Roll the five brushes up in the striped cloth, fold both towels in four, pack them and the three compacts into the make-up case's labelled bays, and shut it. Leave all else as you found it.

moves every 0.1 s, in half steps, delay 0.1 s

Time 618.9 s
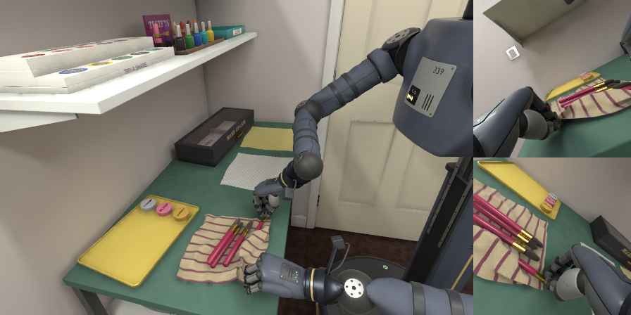C530 R514634397497600501412496548000t516542622i521553625m504554624r487549621l472551610e558580463 L501632344444575534576563485000t514459625i521454624m504452626r487453622l473451609e616595290

R511510523
R510508521
R509504517t500502500r500502500
R509502514t500503499i499496498l500502500
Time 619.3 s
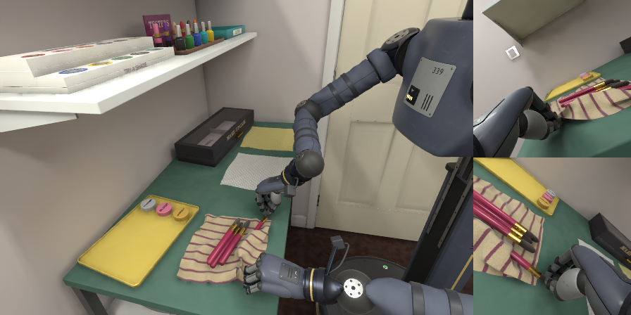C530 R516635402497600502412497548000t516542623i521553625m504553624r487549621l472551610e559581468 L501632344444575534576563485000t514459625i521454624m504452626r487453622l473451609e616595290

R506500508t499500502i500498500m500498501
hold
Rt500501501m500498501
Rt501505498i500495498m500498499
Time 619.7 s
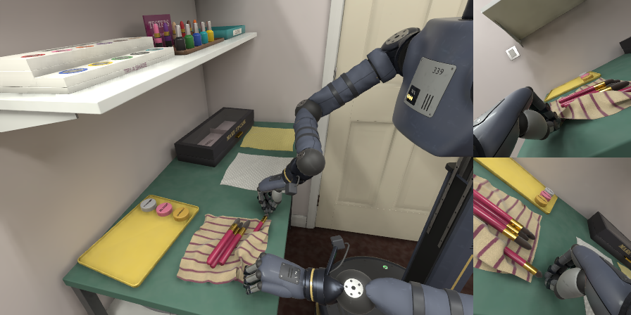C530 R517635403497600502412497548000t515541624i521553626m504552625r487551621l472553610e560581469 L501632344444575534576563485000t514459625i521454624m504452626r487453622l473451609e616595290

Rt502514494i499491496m500496498
Rt503522491i498487495m500494497
Rt502518493i499489496m500496498
Rt502508498i500493498m500498500
R500496500t501504498i500495498m501500500r500501500l500501500
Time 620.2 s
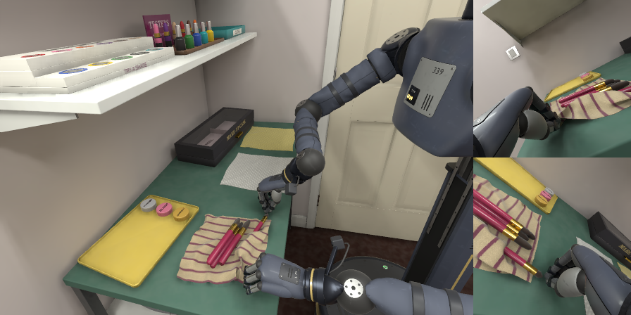C530 R517635403497600502412497548000t514545623i521552626m504550625r487551621l472553610e560581469 L501632344444575534576563485000t514459625i521454624m504452626r487453622l473451609e616595290

R501490499500502500500t501495499i500503499m500506500r500506501l500506500
R500484497t500487500i501510500m500515502r501508500l500511500
R500482497500502500500t500485500i501514500m500511500r500512500
R496486490500504500500t500487501i500512500m500509500r500508499
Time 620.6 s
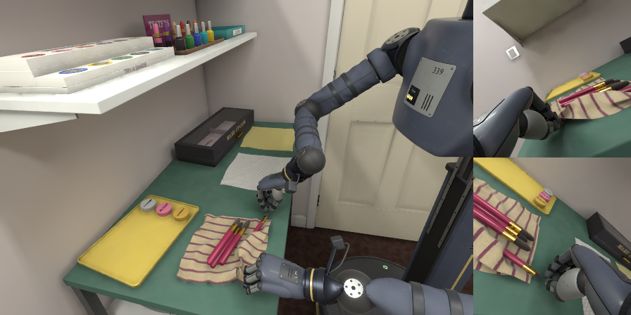C530 R517632403497600502413497549011t515534623i522560626m504561626r488559622l472562610e559581468 L501632344444575534576563485000t514459625i521454624m504452626r487453622l473451609e616595290

R490492479t500494501i499506500r500507500l500505500
R486496469500502500500r500503500
R486498466m500501500
R490500473499502501500i499499500
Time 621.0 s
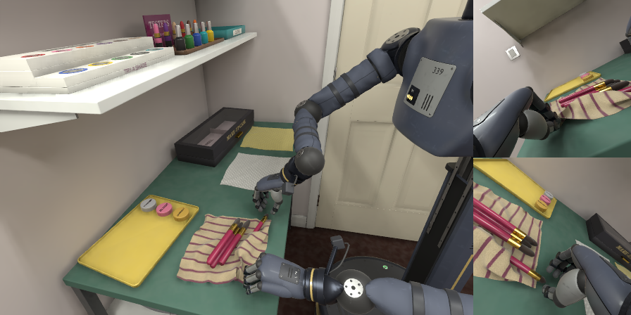C530 R515631398497600502414497551022t515528624i522566626m504564625r488565621l472567610e558580464 L501632344444575534576563485000t514459625i521454624m504452626r487453622l473451609e616595290

R494506486t500501500
R499512499
R500514500
R500514500
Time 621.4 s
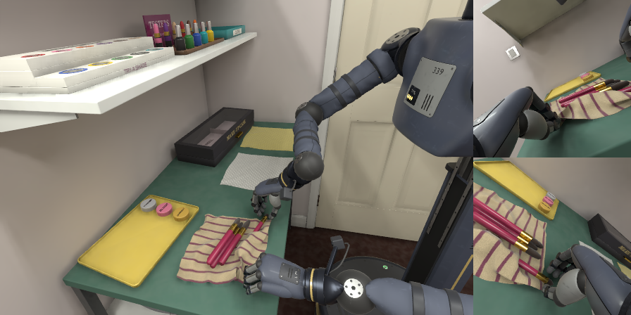C530 R514633396497600501414497551021t515529624i521565625m504565625r488565621l472567610e558581460 L501632344444575534576563485000t514459625i521454624m504452626r487453622l473451609e616595290

R501514499
R500510500
hold
hold
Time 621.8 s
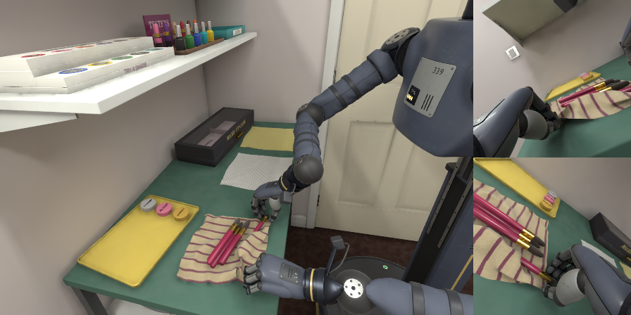C530 R514635395497600501414497551021t515529624i521565625m504565625r488565621l472567610e559582460 L501632344444575534576563485000t514459625i521454624m504452626r487453622l473451609e616595290

hold
Rt500502500i500497500m500498500r500498500l501496500
Rt500505500i500495500m500495500r500496500l501494499
Ri500495500r500496500l500494499
Rt500505500i500494500m500495500r500495500l500494500
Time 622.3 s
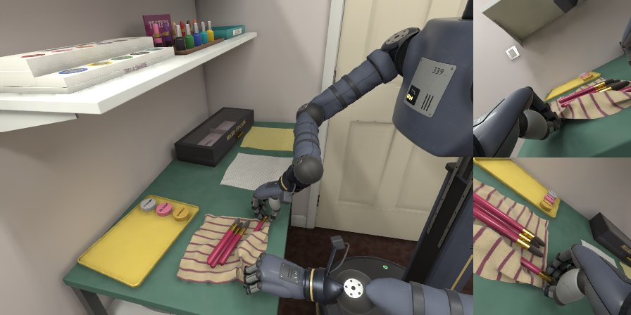C530 R514635395497600501414497551015t515531624i521562626m504562625r488563621l473563609e559582460 L501632344444575534576563485000t514459625i521454624m504452626r487453622l473451609e616595290

Rt500504500i500494500m500495500r500495500l500496500
Rt501500500i500499500m500495500r500495500l500495500
Rt500502499i500498499m500499499r500495500l500495500
Rt501511497i500493498m500497499r500493500l500495500
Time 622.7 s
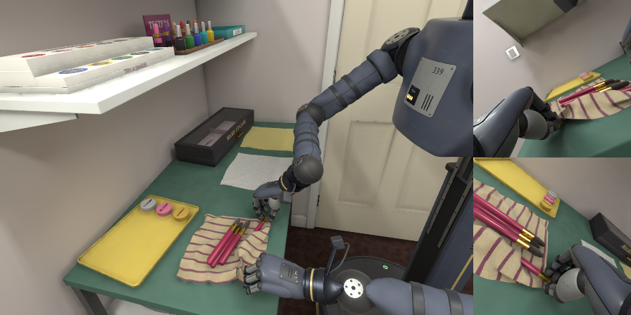C530 R514635395497600501414497551011t515532625i521559626m504557626r488556621l472556609e559582460 L501632344444575534576563485000t514459625i521454624m504452626r487453622l473451609e616595290

Rt501519494i500488497m500496498
Rt503526491i499485495m501493498
Rt503523491m501494497
Rt502515495i499489496m501495498r500499500
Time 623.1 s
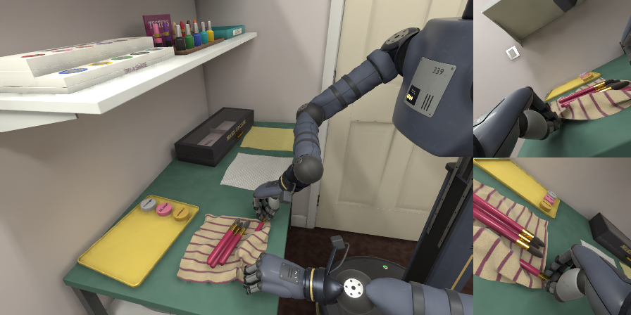C530 R514635395497600501414496551003t515539623i521557626m504556625r488551621l472553609e559582460 L501632344444575534576563485000t514459625i521454624m504452626r487453622l473451609e616595290

R500506500t501508497i500492497m500497498
Rt501504499i500494498m500498499
hold
hold
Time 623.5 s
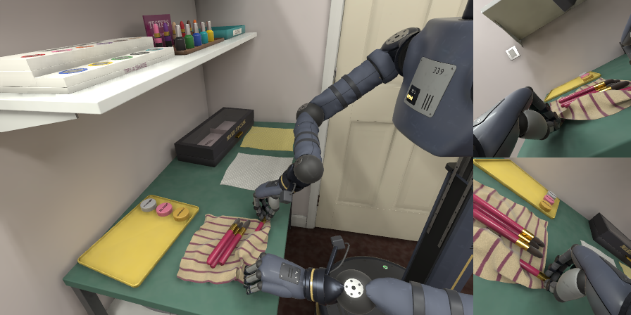C530 R514635395497600501414496551003t515538624i521556626m504557625r488550622l472553609e559582460 L501632344444575534576563485000t514459625i521454624m504452626r487453622l473451609e616595290

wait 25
Rt501507498i500495498m500499500
hold
hold
hold
R501506501
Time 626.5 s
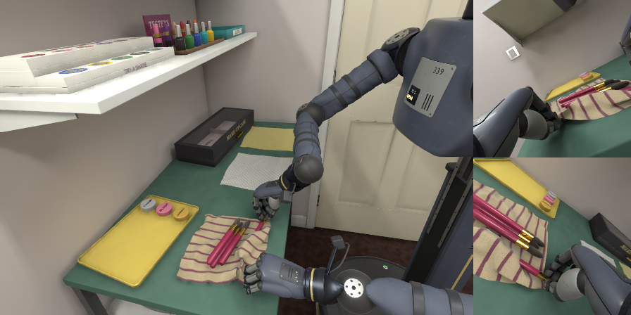C530 R514635395497600501414496551004t515538624i521557626m504557626r488550622l472553609e559582460 L501632344444575534576563485000t514459625i521454624m504452626r487453622l473451609e616595290

R503504506
R506504508
R507506513501500499500t500506498
R510506516
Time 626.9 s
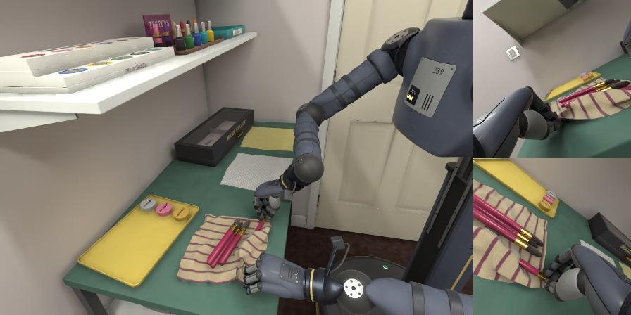C530 R514635396497600501414496551004t515538624i522557626m504557626r488550622l472553609e559582461 L501632344444575534576563485000t514459625i521454624m504452626r487453622l473451609e616595290

R511504520
R511506523
R511506523
R513506524
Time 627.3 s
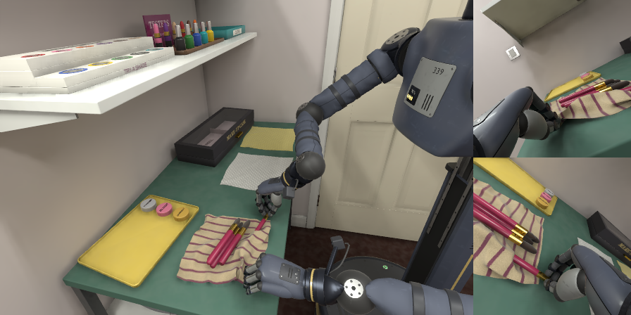C530 R516635400497600501414496551003t516538624i522557626m504556625r488550622l472553609e560583465 L501632344444575534576563485000t514459625i521454624m504452626r487453622l473451609e616595290

R513504524
R511504525
R511504523m500499499l500499500
R513504521t501501500
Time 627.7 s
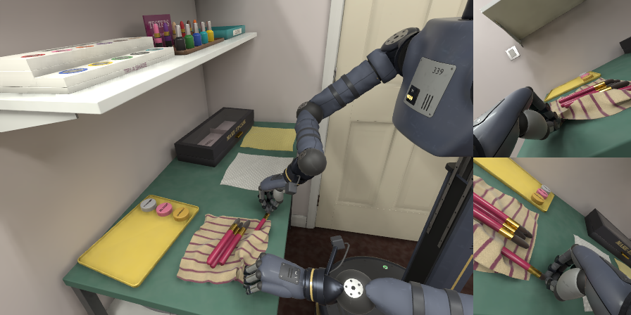C530 R519635405497600502414497551000t515543622i521553625m504555625r488550622l472553609e562583470 L501632344444575534576563485000t514459625i521454624m504452626r487453622l473451609e616595290

R513502521t501502499i499497499m500499499r500501500l501500500
R511502520t500495502i500501501m500500501l500501500
R499500499t500499502i500497501m500497501
hold
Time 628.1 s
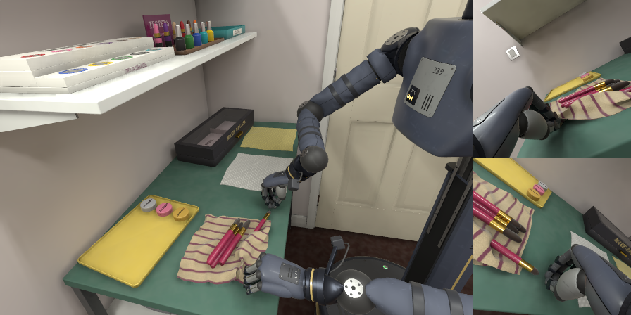C530 R521636408497600502414497551000t515540624i521553626m504555625r488551622l472553609e563584473 L501632344444575534576563485000t514459625i521454624m504452626r487453622l473451609e616595290

Rt500503501m500496500
Rt501504499i500496499m500499500
Rt502512496i499492497m500496499
Rt502517493i499490496m500495498
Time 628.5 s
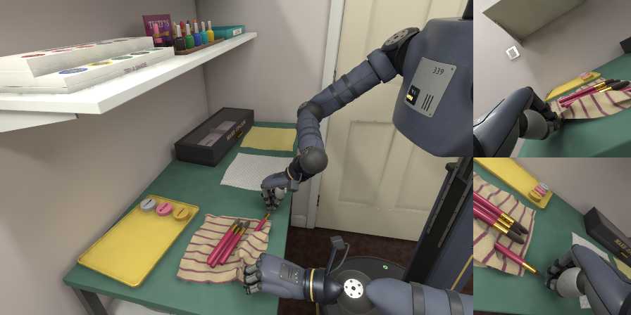C530 R520635407497600502414497551000t515541625i521551626m504551625r488551622l472553609e562584472 L501632344444575534576563485000t514459625i521454624m504452626r487453622l473451609e616595290

Rt501510496i499493497m500497498
Rt501502499i500497499m500500499
Rt501502500
Rt501502499i500497499
Rt501503499m500499500
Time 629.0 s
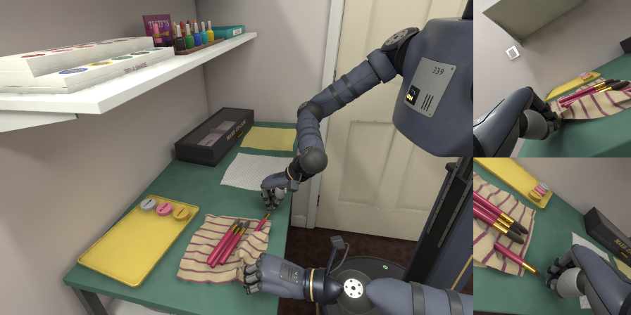C530 R520635407497600502414497551000t514542624i522551626m504551624r488551622l472553609e562584472 L501632344444575534576563485000t514459625i521454624m504452626r487453622l473451609e616595290

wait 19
Ri499498499
hold
hold
R499490496499498499500i500497499
R497480494497498497500
R496476493497498497500
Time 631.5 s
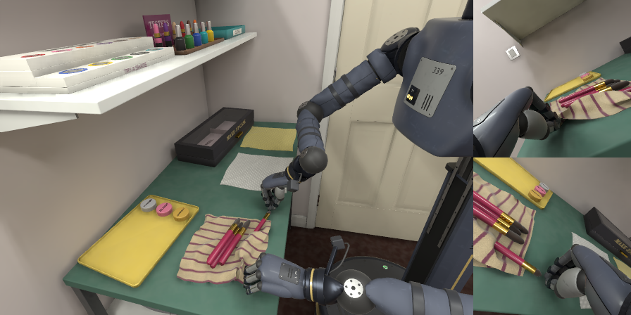C530 R520635407497600501414497551000t514542624i521552626m504550625r488551622l472553609e562584472 L501632344444575534576563485000t514459625i521454624m504452626r487453622l473451609e616595290

R494478492499498496500
R490482482
R486488472500502500500
R483490463
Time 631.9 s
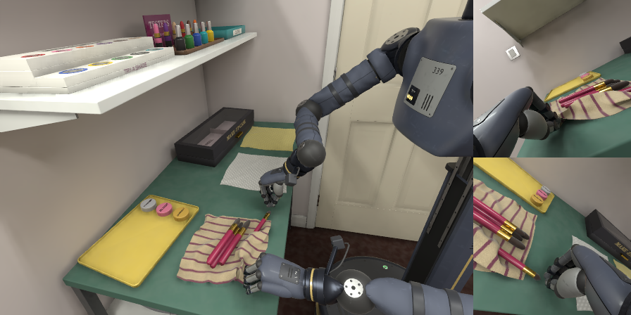C530 R518630404500600500413500550000t514542624i522552626m504550625r488551622l472553609e560582468 L501632344444575534576563485000t514459625i521454624m504452626r487453622l473451609e616595290

R483492466500502500500
R490494479
hold
hold
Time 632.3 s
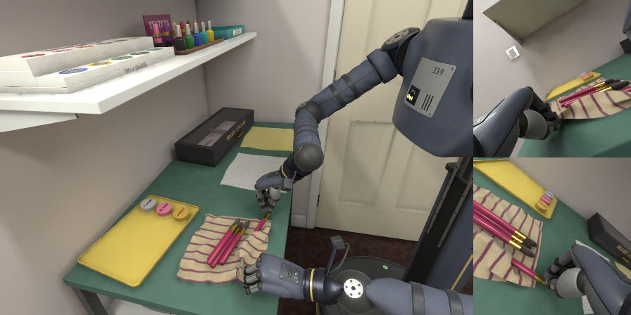C530 R516629398500600500414500551000t514542624i522552626m504550625r488551622l472553609e559581463 L501633344444575534576563485000t514459625i521454624m504452626r487453622l473451609e616595290

hold
hold
Ri500499499
Rt500493502i501510503m501495495r500498498
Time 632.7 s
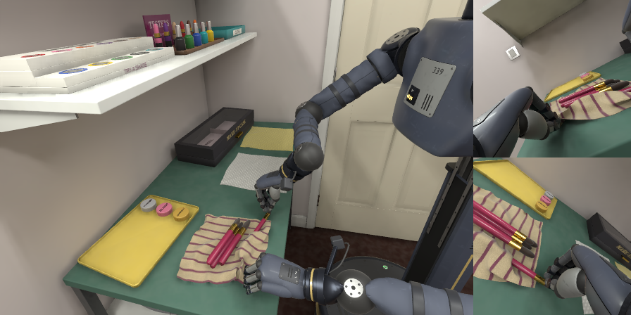C530 R516629398500600500414500551000t514542624i522552626m504550625r488551622l472553609e559581463 L501632344444575534576563485000t514459625i521454624m504452626r487453622l473451609e616595290

Rt500475504i500528504m502488479r502488487l504493495
Rt498460502i497544500m502489461r503483466l510483479
Rt501462500i493541496m501497458r502489456l508484462
Rt501469496i495525496m501503474r500501460l503493459
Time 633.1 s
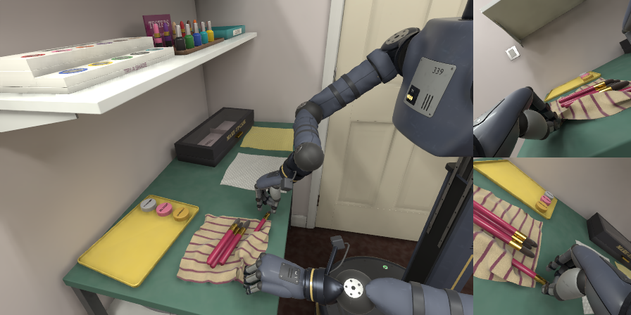C530 R516629398500600500414500551021t514521628i522576630m506538604r490539607l477545603e559581463 L501632344444575534576563485000t514459625i521454624m504452626r487453622l473451609e616595290

Rt502480496i496516496r500506480l500503472
Rm500502497r500503493l500503488
Rm500502497l500500497
Rt499502500i499499500r500501498l500500497
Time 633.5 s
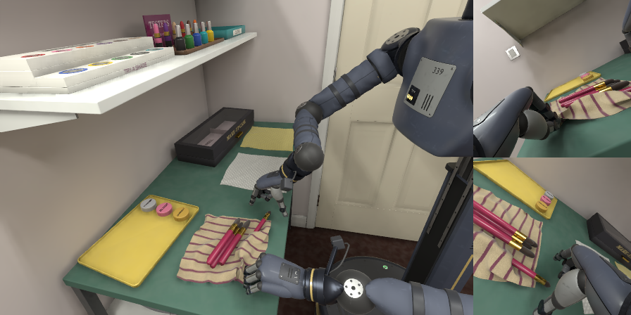C530 R516629398500600500414500551067t516490624i516602625m507542577r490539568l479539562e559581463 L501632344444575534576563485000t514459625i521454624m504452626r487453622l473451609e616595290

Rt499511501i499490501
Rt499513501i499488501
Rt500512498
Rt500511493
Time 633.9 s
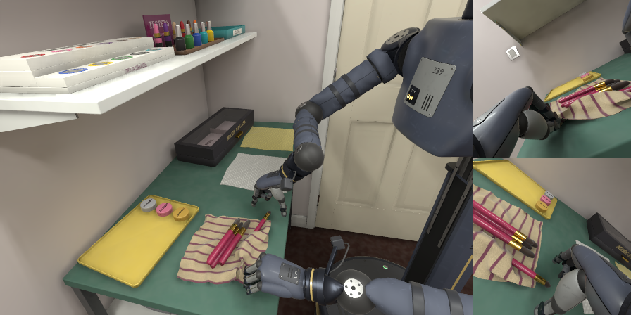C530 R516629398500600500414500551055t515498624i515593627m506543575r490540566l479539559e559581463 L501632344444575534576563485000t514459625i521454624m504452626r487453622l473451609e616595290

Rt500512485i500495491
Rt501511485i501492487
Rt501511489i501490483
Rt502512494i502491488
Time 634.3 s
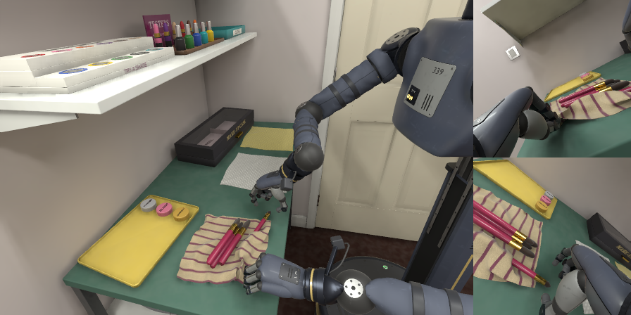C530 R516629398500600500414500551033t516514610i515582616m506543575r490540566l479539559e559581463 L501632344444575534576563485000t514459625i521454624m504452626r487453622l473451609e616595290

Rt501508498i501490494
Rt501505499i501490498
Rt500501500i500495500
Rt500499500i501495500
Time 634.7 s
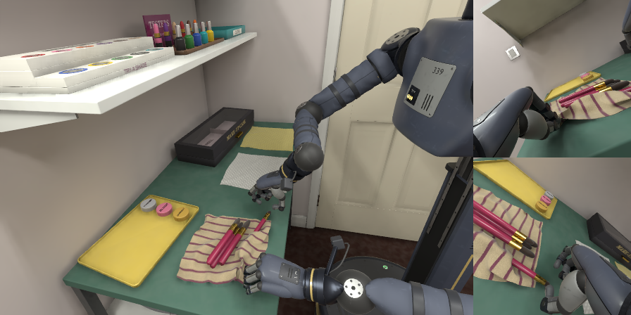C530 R516629398500600500414500551019t517524606i517572608m506543575r490540566l479539559e559581463 L501632344444575534576563485000t514459625i521454624m504452626r487453622l473451609e616595290

Rt500499500
Rt500502500
Rt500504500i500499500
Rt500503499i500497499m500500499r500500499
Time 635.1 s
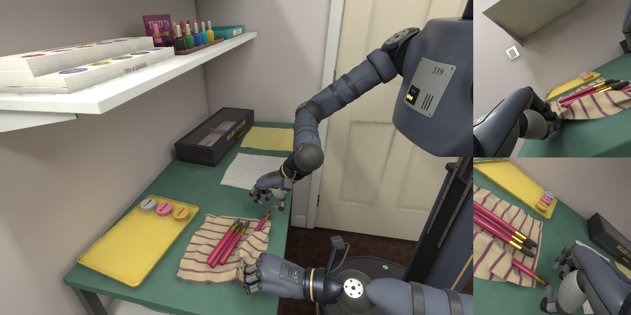C530 R516629398500600500414500551016t517524607i518567608m506543575r490540566l479539559e559581463 L501632344444575534576563485000t514459625i521454624m504452626r487453622l473451609e616595290

Rt501502500i499500500r499500500
Rt500502499i500497499r500500499
Rt500501500i500501500r500500501
Rr501500500
Rt500499501r500500501
hold
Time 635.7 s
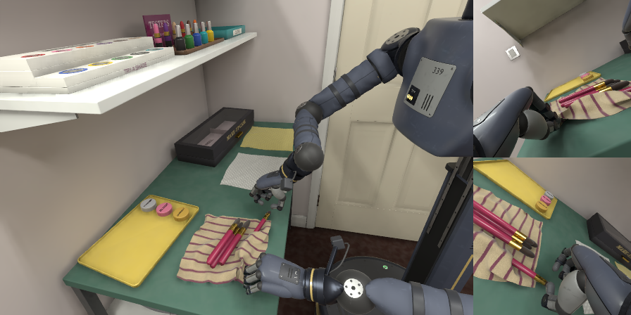C530 R516629398500600500414500551012t517527607i517566607m506543574r490540566l479539559e559581463 L501632344444575534576563485000t514459625i521454624m504452626r487453622l473451609e616595290

Rr499500500
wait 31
R500516503e500500503
R501532504e504506501
R500540506e508510503
R501538504
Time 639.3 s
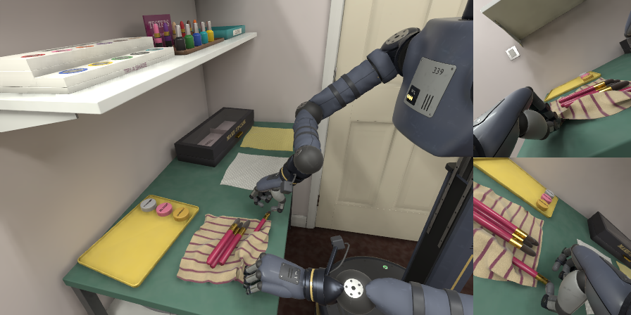C530 R516632398500600500414500551012t517527607i517566607m506543574r490540566l479539559e559582464 L501632344444575534576563485000t514459625i521454624m504452626r487453622l473451609e616595290

R501528504
R501518501
R500512500
R500510500
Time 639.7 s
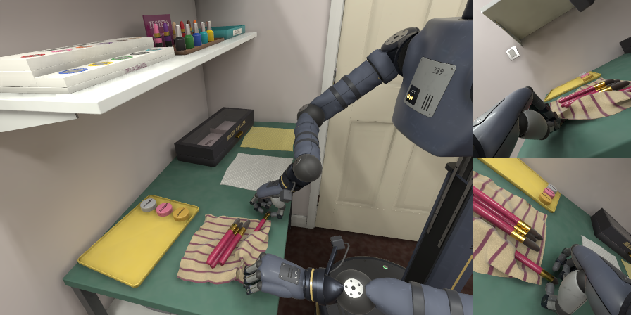C530 R516639399500600500414500551012t517527607i517566607m506543574r490540566l479539559e561584464 L501632344444575534576563485000t514459625i521454624m504452626r487453622l473451609e616595290

R500506500
R500502500500502500500
hold
hold
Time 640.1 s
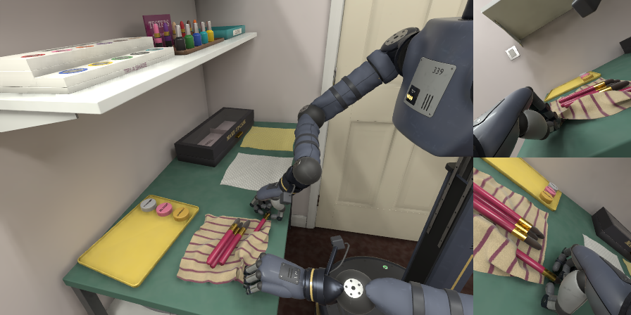C530 R516640399500600500414500551012t517527607i517566607m506543574r490540566l479539559e561584463 L501632344444575534576563485000t514459625i521454624m504452626r487453622l473451609e616595290

hold
hold
R500502500
hold
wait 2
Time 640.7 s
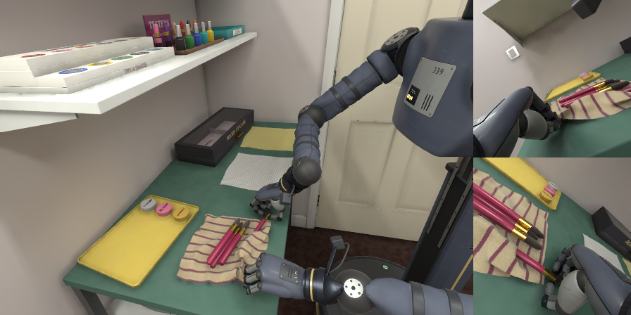C530 R516640399500600500414500552012t517527607i517566607m506543574r490540566l479539559e561585463 L501632344444575534576563485000t514459625i521454624m504452626r487453622l473451609e616595290

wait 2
Rt500502500i500499501
Rt500505500i500496501
hold
Ri501495500
Rt500502500i501494500
Ri501494500
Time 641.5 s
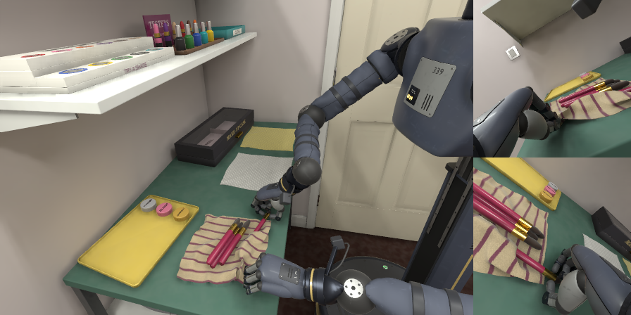C530 R516640399500600500414500552005t517532607i518562608m506543574r490540566l479539559e561585463 L501632344444575534576563485000t514459625i521454624m504452626r487453622l473451609e616595290

Rt500502500i500494500
Rt500499499i500499499
R500502500t501502497i501497497m500500499r500501498l500500499
Rt501506496i501495496m500500497r500500497l500500497
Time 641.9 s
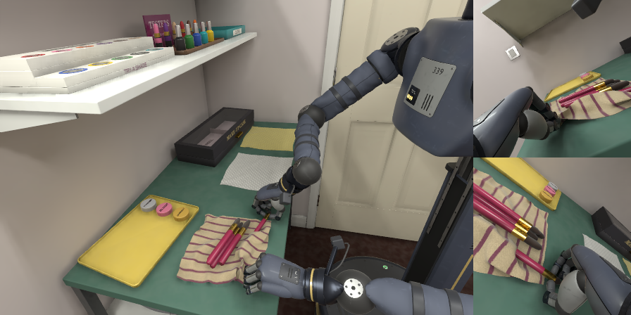C530 R516640399500600500414500552004t517532607i518558609m506543574r490540566l479539559e561585463 L501632344444575534576563485000t514459625i521454624m504452626r487453622l473451609e616595290

Rt501507496i501494496
Rt500507498i501493498m500500497r500500497
Ri501493498m500500497r500500497l501501498
Rm500500497l501501498
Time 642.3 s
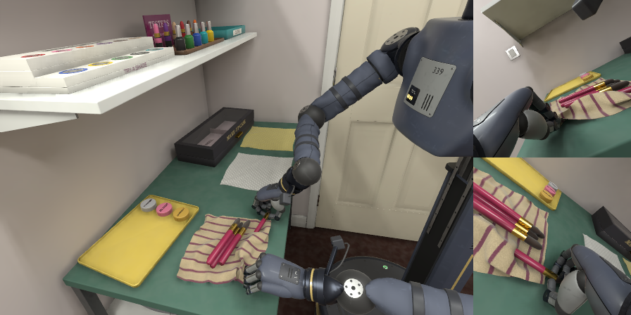C530 R516640399500600500414500552001t518534605i519556607m507543570r490540563l479539556e561585463 L501632344444575534576563485000t514459625i521454624m504452626r487453622l473451609e616595290

Rt500507497i501493497m500500497r500500497l501501498
Rt501508496m500500497l500500498
Rm500500497r500501497l500500498
hold
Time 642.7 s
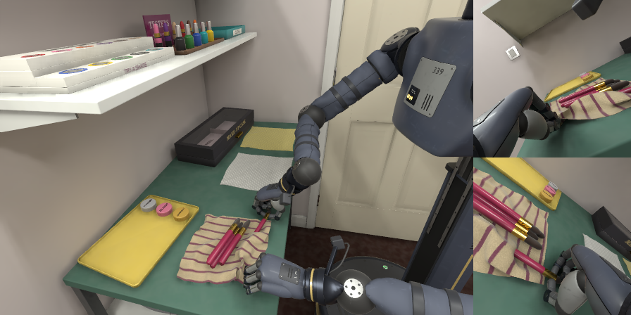C530 R516640399500600500414500552000t518534606i519556608m507543567r490540560l479540554e561585463 L501632344444575534576563485000t514459625i521454624m504452626r487453622l473451609e616595290

Rm500501497r500501498l500501498
hold
hold
Rm500501499r500501499l500501499
hold
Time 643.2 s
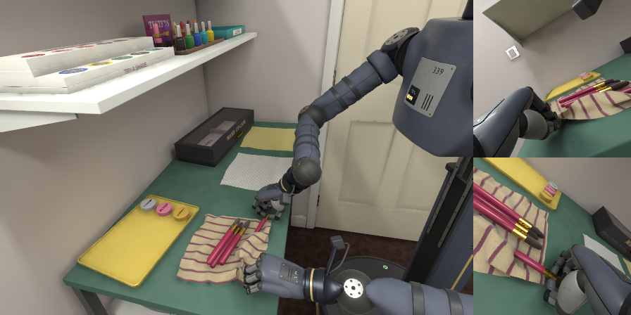C530 R516640399500600500414500552001t518534606i519556608m507545563r490542556l478542551e561585463 L501632344444575534576563485000t514459625i521454624m504452626r487453622l473451609e616595290

hold
Rr500501499
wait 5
R500496500
R501492501
R504492504
R506498508
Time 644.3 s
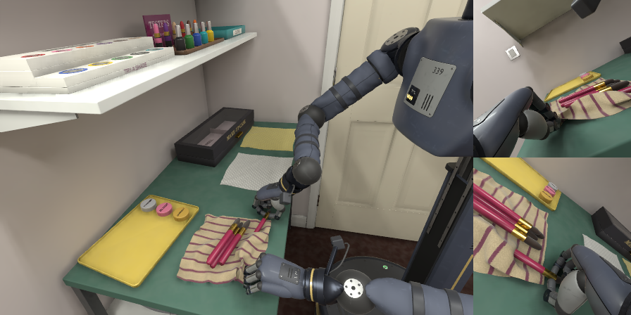C530 R516639399500600500414500552001t518534606i519556608m507545563r490542556l478542551e561584464 L501632344444575534576563485000t514459625i521454624m504452626r487453622l473451609e616595290

R507500513
R510500518
R511500523
R513500524
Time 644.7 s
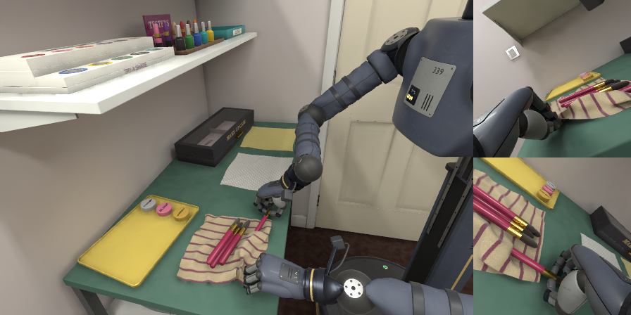C530 R517639402500600500414500552001t518534606i519556608m507545563r490542556l478542551e562585466 L501632344444575534576563485000t514459625i521454624m504452626r487453622l473451609e616595290

R514500525
R514500528
R514500528
R514500525
